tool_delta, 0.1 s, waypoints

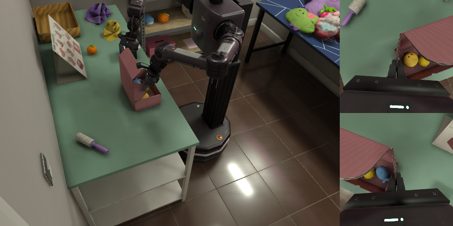R -228 1045 1371, -25 92 -31, -79 -1 62, 2. L -101 1045 1104, -40 92 -1, 0 1 100, 2. Base. Camera 2015, 3 75 66, 100 -4 0

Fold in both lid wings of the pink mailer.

R496488501491504517498 L497512501508503483499 B500500500
